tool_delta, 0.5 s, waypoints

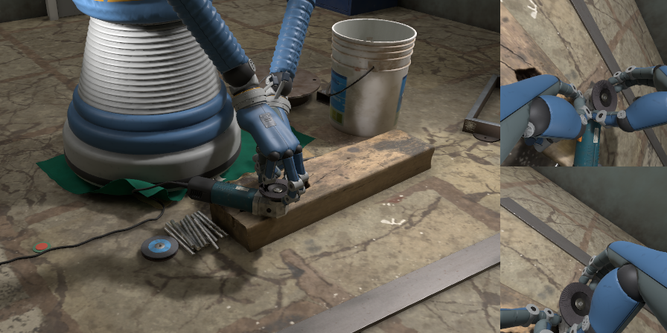R 83 790 1306, 0 100 0, 59 0 -81, 92, tips 27 14 198, 42 132 200, 11 131 200, -18 68 90. L 18 801 1405, -66 26 -71, -64 -69 34, 0, tips 55 -124 151, 50 -176 193, 10 -65 103, -18 -60 95. Camera 976, 1 49 87, 100 -1 0

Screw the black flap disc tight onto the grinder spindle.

R502499499501500500503t500498500i500502500m500501500r500500500 L496502496499500501500t500500500i501500500m500500500r500500500
